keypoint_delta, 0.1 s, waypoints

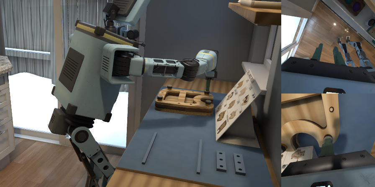R 441 532 1687, 1 100 1, 16 -1 99, 0. L -40 482 2045, 0 100 1, 14 1 -99, 35. Base. Camera 638, 2 33 94, 100 -5 0

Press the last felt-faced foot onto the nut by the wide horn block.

R500518502501499497501499497 L503501501500499500500500500 B500500500
